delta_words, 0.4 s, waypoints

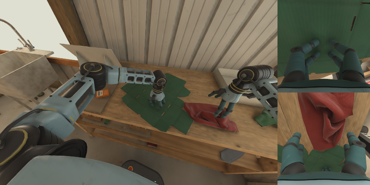R 437 434 296, 1 100 6, -24 6 -97, 112, tips 19 -66 131, 19 66 131, -19 66 131, -19 -66 131. L 120 528 364, 7 100 -6, 75 -9 -65, 23, tips 19 20 131, 19 -19 131, -19 -19 131, -19 20 131. Base. Head 22 48. Camera 1397, 0 74 67, 100 0 0

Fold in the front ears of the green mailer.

R right 37 down 61 near 24 tipaway 0 close 20t500511500i500488502m500488502r500512502 L left 1 down 8 tipnear 1 tipright 1 open 6i500494501m500495502r500501500 B500500500 E499500
